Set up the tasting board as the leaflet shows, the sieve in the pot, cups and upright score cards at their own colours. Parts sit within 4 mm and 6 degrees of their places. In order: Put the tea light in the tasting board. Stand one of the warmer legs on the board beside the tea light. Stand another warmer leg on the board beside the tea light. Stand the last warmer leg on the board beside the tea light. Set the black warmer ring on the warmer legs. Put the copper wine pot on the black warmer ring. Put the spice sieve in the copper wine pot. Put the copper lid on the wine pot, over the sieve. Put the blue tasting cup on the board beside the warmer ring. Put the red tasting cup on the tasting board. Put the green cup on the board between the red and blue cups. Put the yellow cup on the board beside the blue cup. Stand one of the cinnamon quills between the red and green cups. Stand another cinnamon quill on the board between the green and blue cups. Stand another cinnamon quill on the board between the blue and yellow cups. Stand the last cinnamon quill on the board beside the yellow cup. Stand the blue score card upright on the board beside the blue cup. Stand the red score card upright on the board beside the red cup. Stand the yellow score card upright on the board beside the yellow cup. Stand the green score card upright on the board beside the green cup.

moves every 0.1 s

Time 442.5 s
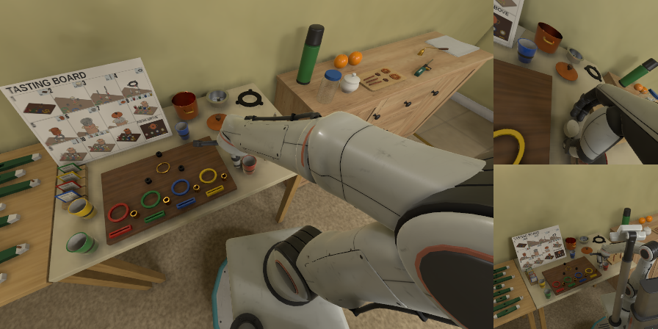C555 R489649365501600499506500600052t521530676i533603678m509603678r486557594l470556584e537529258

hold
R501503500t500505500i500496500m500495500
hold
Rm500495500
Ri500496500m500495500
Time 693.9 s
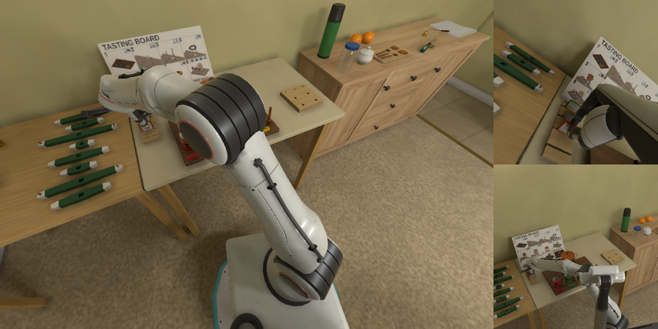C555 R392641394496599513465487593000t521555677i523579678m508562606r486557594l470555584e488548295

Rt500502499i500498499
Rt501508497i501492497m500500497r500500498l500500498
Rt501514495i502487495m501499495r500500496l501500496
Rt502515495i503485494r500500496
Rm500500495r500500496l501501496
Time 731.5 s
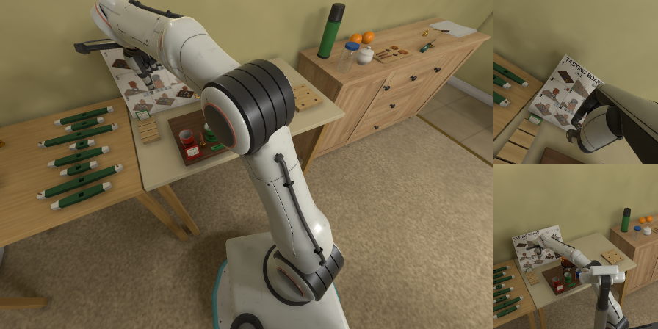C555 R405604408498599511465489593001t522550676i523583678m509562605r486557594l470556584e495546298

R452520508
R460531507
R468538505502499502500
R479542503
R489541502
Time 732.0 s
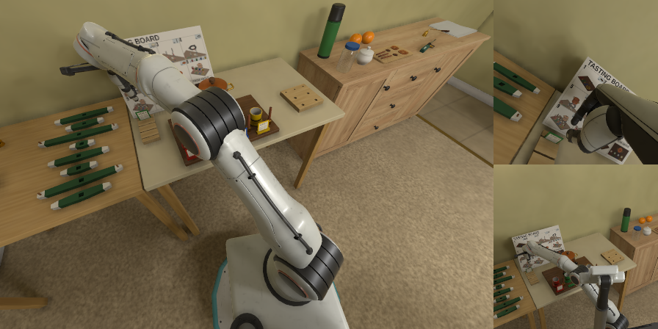C555 R384622411497599512465488593001t522550676i523583678m509562605r486557594l470556584e480561306

R497531501501500501500
R501520500
R502509500
R502504500
hold
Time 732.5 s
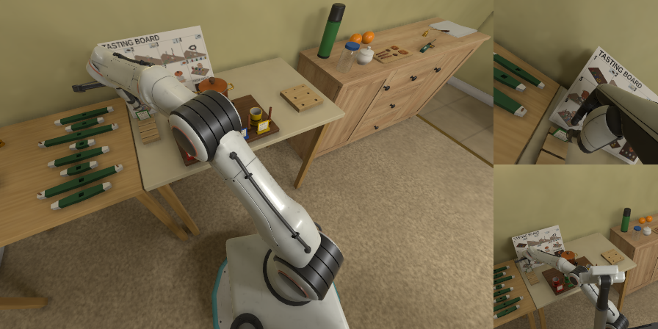C555 R383633412496599513465487593001t522550676i523583678m509562605r486557594l470556584e479562307

hold
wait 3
R502498499
hold
hold
hold
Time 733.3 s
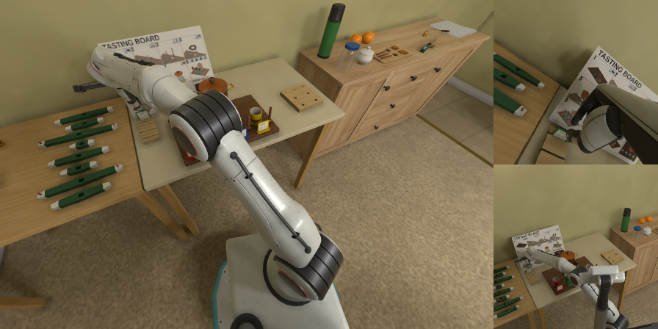C555 R383633412496599513465487593001t522550676i523583678m509562605r486557594l470556584e479562307

R502508498
R503516498
R502517499
R502511499500500501500
R502507499
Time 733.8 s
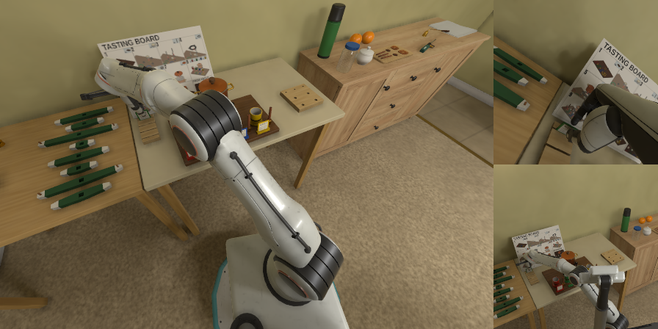C555 R384640411496599513465487593001t522550676i523583678m509562605r486557594l470556584e479562307

R501503500
hold
R501499499
Rt499501501i500497500
Rt499503501i500495500
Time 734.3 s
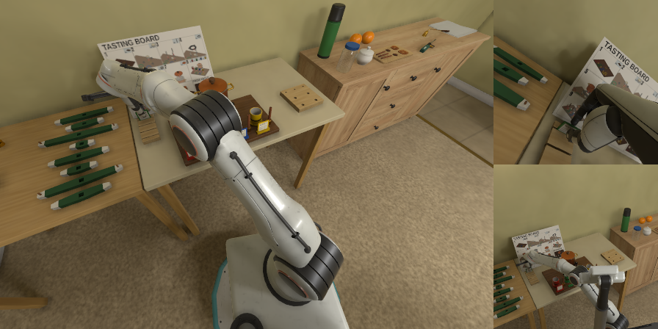C555 R383641412496599513465487593001t522550676i523583678m509562605r486557594l470556584e479562307

Rt500504500i501495500
Rt500506500i501494500
Rt500505500i501494500
Rt500505500
Rt501505498i501493497m500500499r500500499
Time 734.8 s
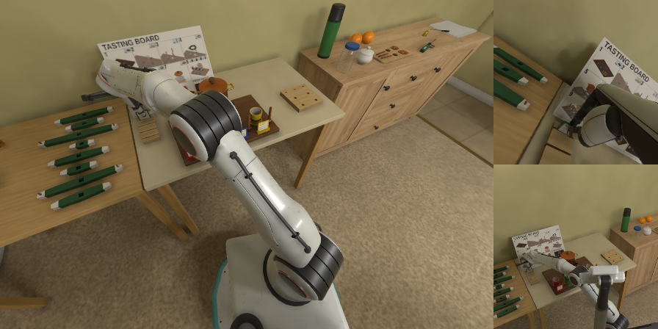C555 R383641412496599513465487593000t521556677i523577679m509562605r486557594l470556584e479562307

Rt501511496i502488495m500500496r500500496l500500497
Rt502516493i503484493m500500495l501501496
Rm500500495r500500496
Rt501516495i502483494m500500496r500500496l501501496
Rm500500496r500500496
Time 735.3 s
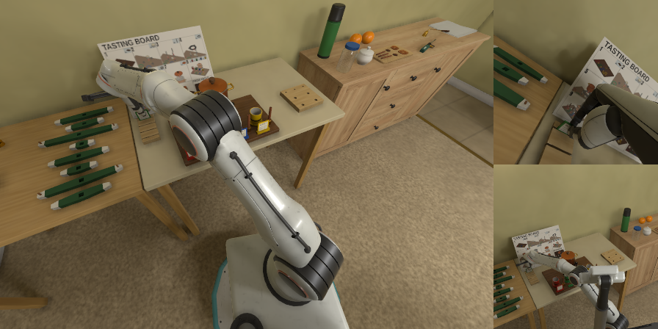C555 R383641412496599513465487593000t521557676i524575678m509562599r486557588l470557580e479562307

Rt502516495m500500496r500501496l500501497
R501497499m500500496r500501496l500501497
R501489499m500500496r500501496l500501497
R503480498m500500496r499501496l500501497
R513474493500500499500
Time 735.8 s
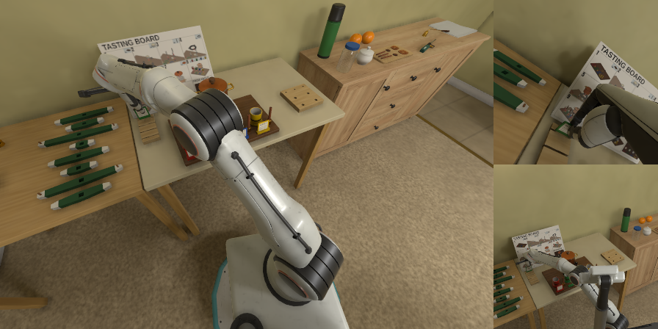C555 R384636411496599513465487593000t521557677i523575678m509562591r486558581l469559574e480561306

R525473487m500501497r499502498l500501498
R535477481501500498500
R542482478
R545485476501500497500m500501499r500502499
R546485476
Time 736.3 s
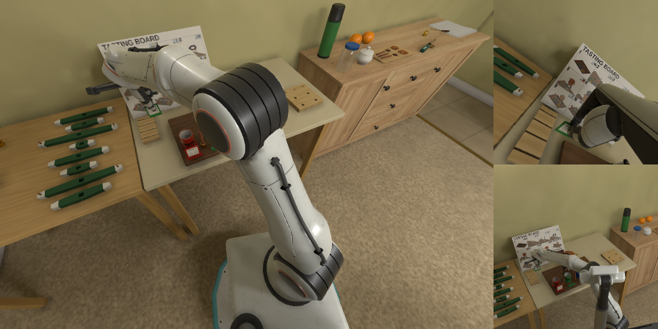C555 R405625400499599516464485592000t521557677i523575678m509564589r486561580l469560572e495544294

R545485476500500497500
R545485476500500496500
R545486476500500496500
R545486477500500496500
R545485476500500496500
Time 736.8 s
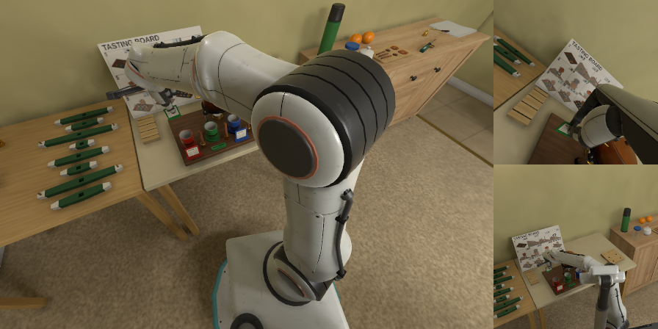C555 R427618389502598518463484592000t521557677i523575678m509564589r486561579l469560572e514533278

R545485476500501496500
R546486476500501496500
R545486477499500496500
R545485476499500497500
R545487477500500497500
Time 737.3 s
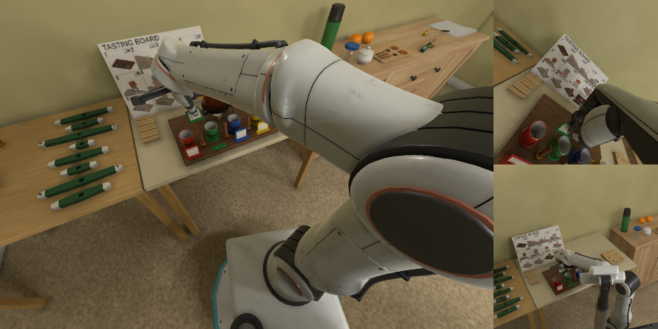C555 R454609375507598520462484591000t521557677i523575678m509564589r486561579l469560572e532530260

R544496477500500496500
R541508479500500496500
R528527485
R515542493
R506545498
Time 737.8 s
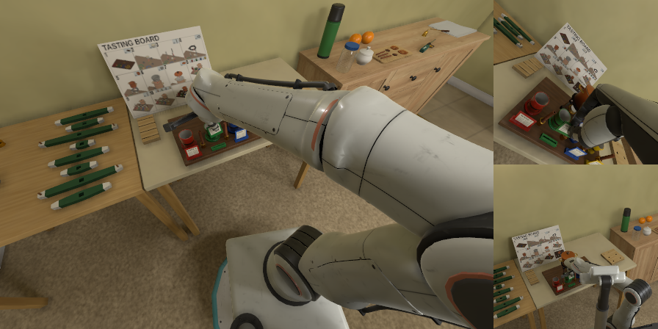C555 R469622368510597521462485591000t521557677i523575678m509564589r486561579l469560572e541532248

R501536499
R500525499
R501514499
R501506500
R501503500
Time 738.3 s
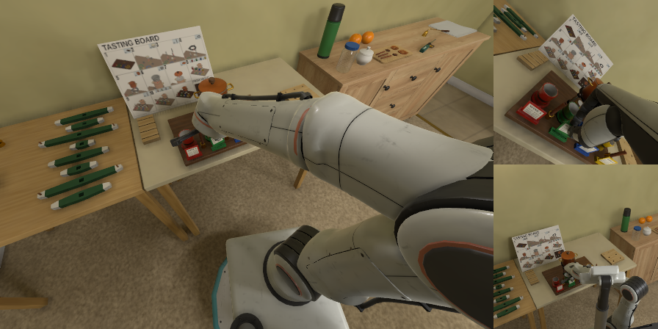C555 R469632368511597520462485591000t521557677i523575678m509564589r486561579l469560572e538531252

hold
hold
hold
hold
hold
R500500500
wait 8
R500500500
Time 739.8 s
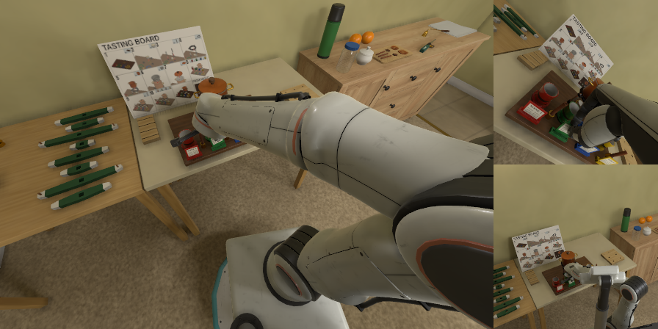C555 R469632368511597520462485591000t521557677i523575678m509564589r486561579l469560572e538531252

R500500501499501499500
R500501501499502499500
R500501500499501499500
R500501500
R501502500
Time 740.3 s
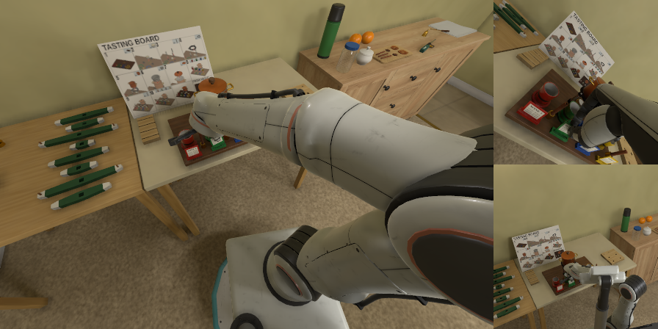C555 R468633368513597519463487592000t521557677i523575678m509564589r486561579l469560572e537531254

R501503500
hold
R501499499
hold
R500500500
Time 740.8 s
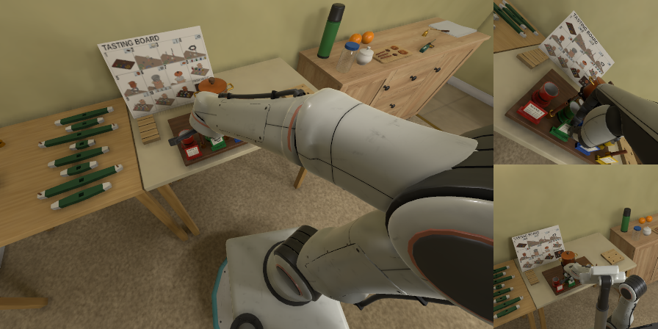C555 R469633368512597519463487592000t521557677i523575678m509564589r486561579l469560572e537531254

hold
hold
hold
R501500500
R502501500
R502501500500501501500
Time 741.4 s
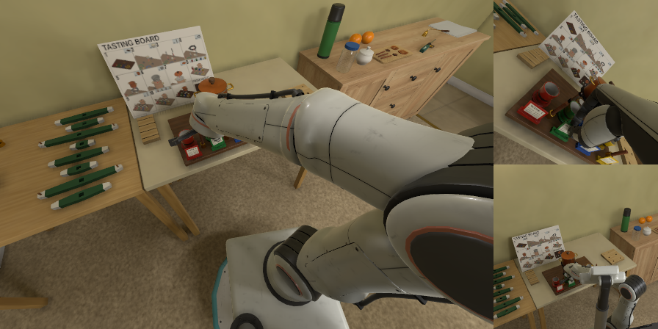C555 R468633368513597519463487592000t521557677i523575678m509564589r486561579l469560572e537531254

hold
hold
R500500499
R499501499
R498502499500499500500
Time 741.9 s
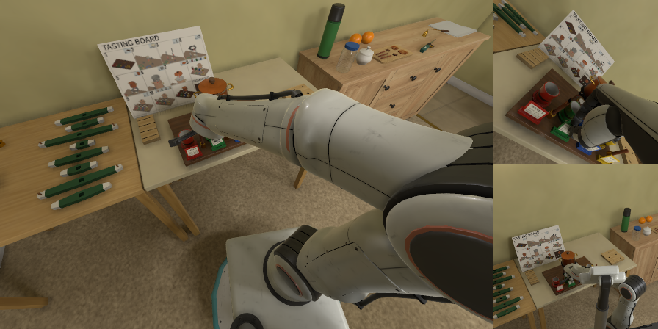C555 R468634368512598519464487592000t521557677i523575678m509564589r486561579l469560572e537531254

R499502499
R500502499500500501500
R503503500498500503500
R505503501497500506500
R505503502497500507500
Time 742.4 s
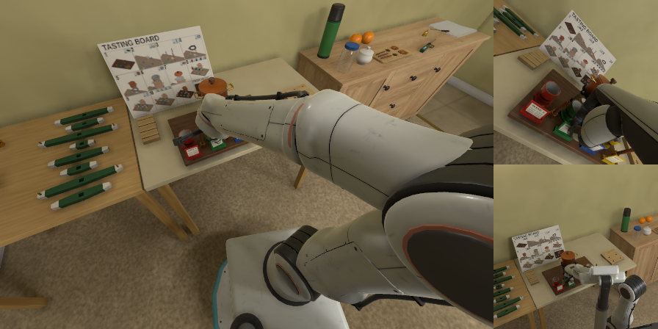C555 R469636367506599516464488592000t521557677i523575678m509564589r486561579l469560572e536531254

R506503502497500507500
R506503503497500507500
R505503502497500506500
R503502501
hold
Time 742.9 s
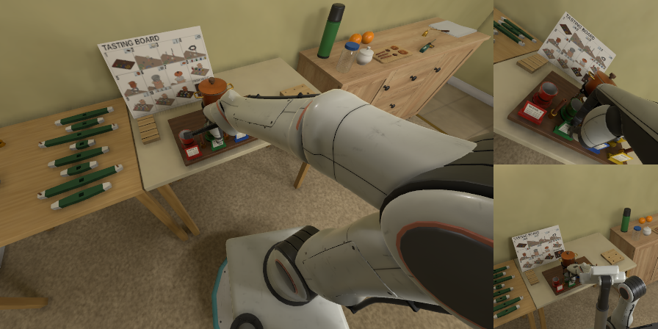C555 R470637368497599511465489593000t521557677i523575678m509564589r486561579l469560572e536531253

R500500500501500499500
hold
hold
hold
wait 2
R500500500500500499500t502509497i502491497
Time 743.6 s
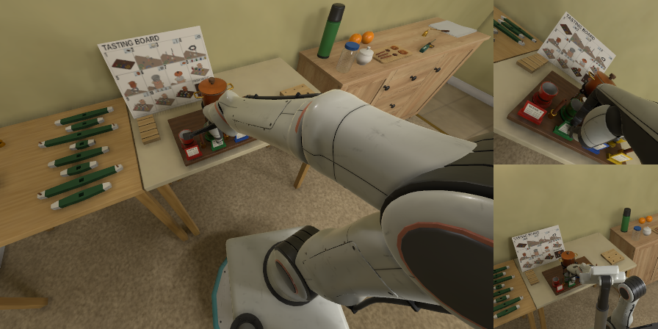C555 R470637368498599512464488593000t521557677i523575678m509564589r486561579l469560572e536531253

Rt500501500i500499500
Rt500499500i500501500
Rt500499500i500501500
Rt500498500i500502500
Rt500498500i499502500
